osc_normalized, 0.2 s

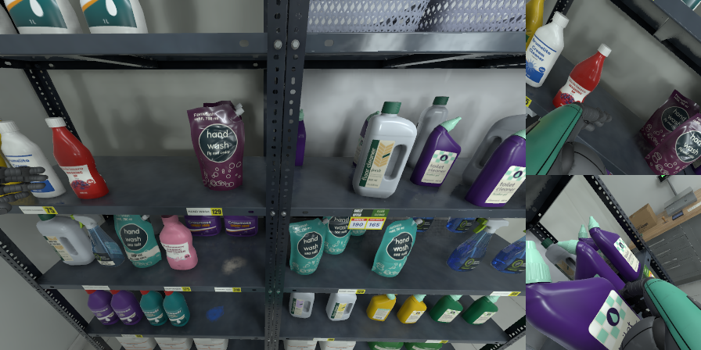R 434 -772 89, 97 0 -25, -1 -100 -1, 78, tips 15 0 125, 21 93 126, 4 94 126, -13 93 122, -27 93 108. L 328 389 153, 56 -79 -26, -82 -58 0, 96, tips 15 17 120, 21 -109 123, 4 -112 123, -13 -112 119, -28 -109 99. Base. Camera 93 0 299, 89 1 -46, 1 -100 0

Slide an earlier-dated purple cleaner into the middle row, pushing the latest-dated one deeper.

[0.002, -0.021, 0.002, 0.000, 0.000, 0.000, -0.32, 0.000, 0.000, 0.000, 0.000, 0.000, 0.000, 0.000, 0.000, 0.000, 0.000, 0.000, 0.000, 0.000, 0.000, 0.000, 0.000, 0.000, 0.000, 0.000, 0.000, 0.000, -0.99, 0.000, 0.000, 0.000, 0.000, 0.000, 0.000, 0.000, 0.000, 0.000, 0.000, 0.000, 0.000, 0.000, 0.000, 0.000, 0.000, 0.000, 0.000]
